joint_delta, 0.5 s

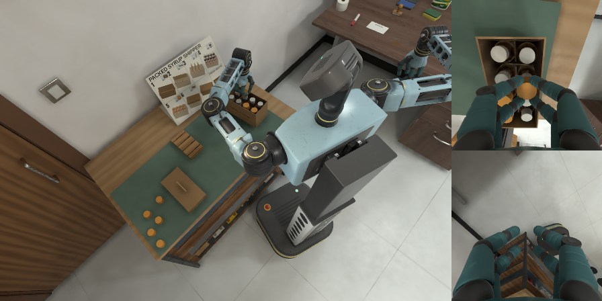R joints 77 125 -88 97 -84 80 -10, 189 -647 169, 0 0 -100, -95 32 0, 20, tips 19 -18 131, 19 18 131, -19 18 131, -19 -18 131. L joints 81 11 -82 66 -100 92 -13, 540 28 150, -2 -1 -100, 38 -92 0, 7, tips 19 11 130, 19 -12 130, -19 -10 129, -19 12 131. Torso joints 778. Base. Camera -236 411 1148, 46 -12 -88, -46 -88 -12

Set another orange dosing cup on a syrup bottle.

R500500500500500500500501i500500500m500500500r500500500 L489497493491493486495493t500498500i500508497m500504498r500491497 B500500500
